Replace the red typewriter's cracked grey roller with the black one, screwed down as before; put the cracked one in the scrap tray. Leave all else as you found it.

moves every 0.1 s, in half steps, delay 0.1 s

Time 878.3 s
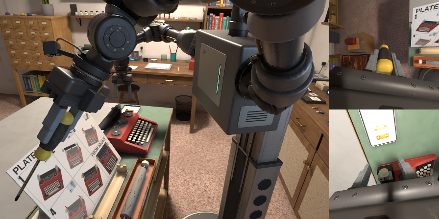C526 R442632566501600499599499485068e494537584 L448556336448581474533547582029e527484314

R511596541e504548504 Le497500500
R511588533
R508564523
R504540513
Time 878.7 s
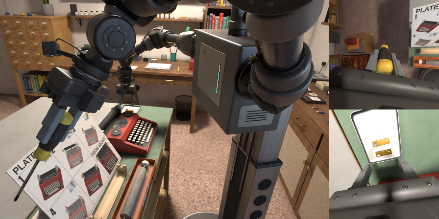C526 R444650574501600500599499485068e493546584 L448556336448582474533547582029e526484314

R503518506
hold
hold
hold
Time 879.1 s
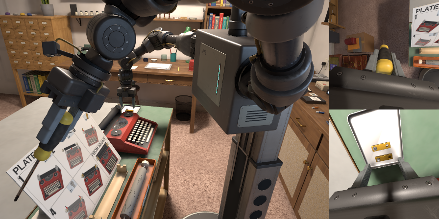C526 R444653575500600500599500485068e493546584 L448556336448582474533547582029e526484314

R500510500
R499522499
R499536499
R500542500
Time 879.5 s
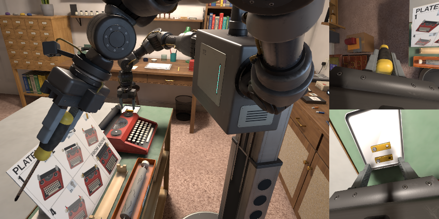C526 R444656575500600500599500485068e492547583 L448556336448582474533547582029e526484314

R500540500e496526493
R500528500e495518494
R501514501e497510497
R500504500
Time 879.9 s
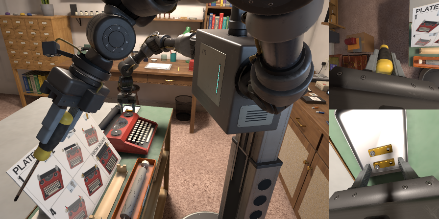C526 R444663575501600500599499485068e490552582 L448556336448582474533547582029e526484314

hold
R499500499500500500460
R500498500500500500460
R500498500500500500460
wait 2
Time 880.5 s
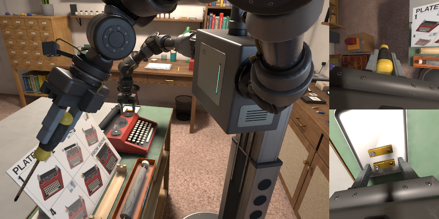C526 R444663575500600500599500485068e490552581 L448556336448582474533547582029e526484314

hold
R501500499500500500460
R501500499499500501460
R500500500499500501490
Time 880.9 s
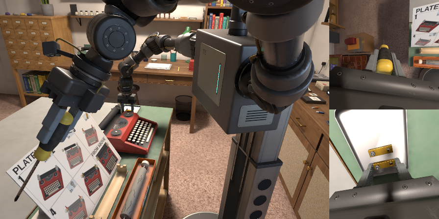C526 R444663575500600500599500485052e490552581 L448556336448582474533547582029e526484314

R500500500500500500490
R500500500500500500490
hold
R500500500500500500500
hold
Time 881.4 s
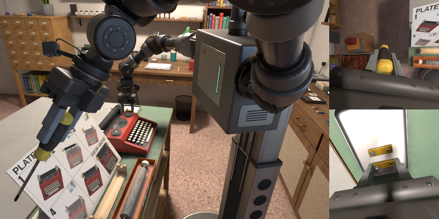C526 R444663575500600500599500485052e490552582 L448556336448582474533547582029e526484314

hold
hold
hold
R499502501
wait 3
R500488500
R500474500
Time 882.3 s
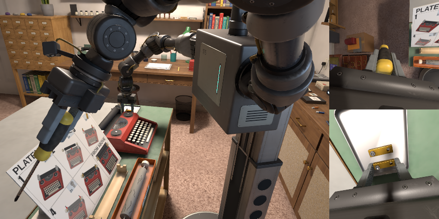C526 R444662575500600500599500485052e490552582 L448556336448582474533547582029e526484314

R499456496
R498440489
R494418479
R491404473
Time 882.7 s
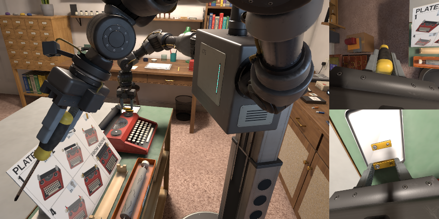C526 R443650572500600500599500484052e493547584 L448556336448582474533547582029e526484314

R490396466
R489398459e500462500
R484414439
R481438417
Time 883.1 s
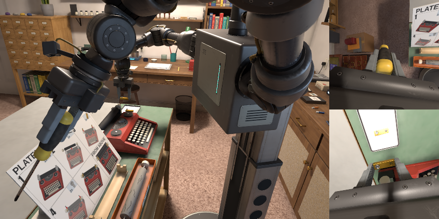C526 R441631565499600500599501484052e495542585 L448556336448581474533547582029e526484314

R479466400e448476464
R478486390e437474452
R479496389e434480446
R478498387e434488444
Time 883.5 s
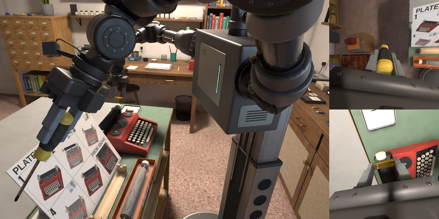C526 R437625544500600500599500484052e485536578 L448556336448582474533547582029e526484314

R479500389e433494434
R478500387e435496429
R478498390e438498424
R478498387e441496421
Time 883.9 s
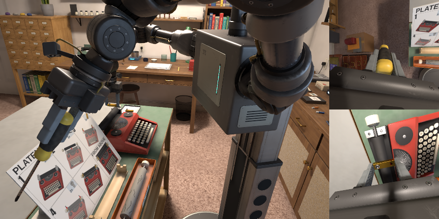C526 R431625518500600500599500484052e468534561 L448556336448582474533547582029e526484314

R478500387e443488411
R479498389e447482404
R478496387e453484402
R479500392
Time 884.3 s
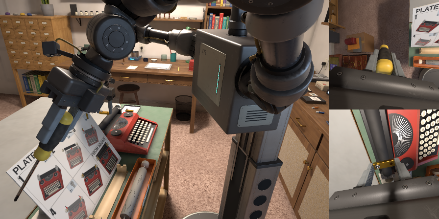C526 R427625497500600500599500484052e459532546 L448556336448582474533547582029e526484314

R481506406
R486514429
R492522459
R498526486
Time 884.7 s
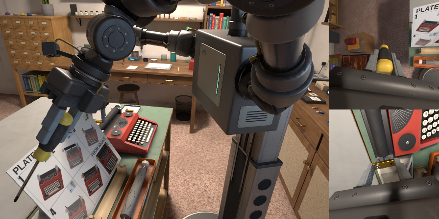C526 R424628478500600500599500484052e451534527 L448556336448582474533547582029e527484314

R500518500
hold
hold
hold
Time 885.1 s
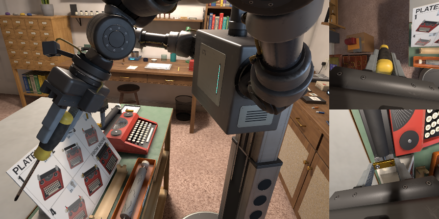C526 R424630478500600500599500484052e451536527 L448556336448582474533547582029e527484314

hold
hold
R500500500
R500508500
R500518500
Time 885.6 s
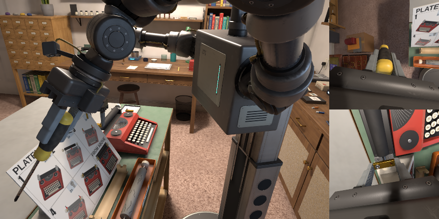C526 R424630478500600500599500485052e451536526 L448556336448582474533547582029e527484314

R501522501
R501522501
R501518501
R500512500
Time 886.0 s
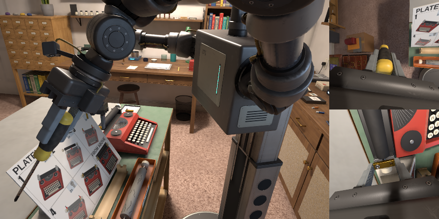C526 R424635478500600500599500485052e451539526 L448556336448582474533547582029e527484314

R500510500
R500508500
hold
hold
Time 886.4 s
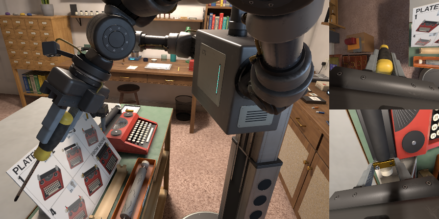C526 R423637478500600500599500484052e451540526 L448556336448582474533547582029e527484314

hold
hold
R500500500500500500517
hold
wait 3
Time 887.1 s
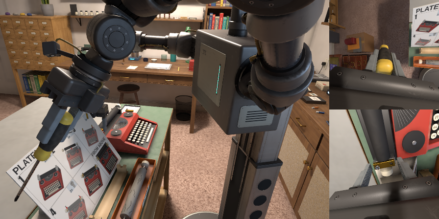C526 R423637478500600500599500485069e451540526 L448556336448582474533547582029e527484314

R501488501
R501470501
R503440506
R505424517e510446523
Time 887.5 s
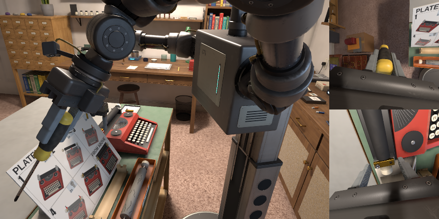C526 R424633479500600500599500485069e451537527 L448556336448582474533547582029e527484314

R511436553e521452552
R519462589e532470582
R522486610e540490596
R521496614e546494597
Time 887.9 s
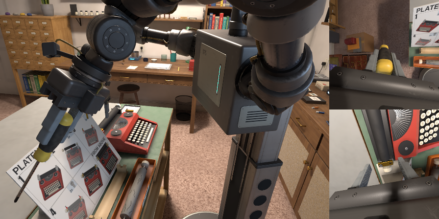C526 R426622491500600500599500485069e457529542 L448556336448582475533547582029e527484314

R522500616
R524498611
R525498613
R522498613
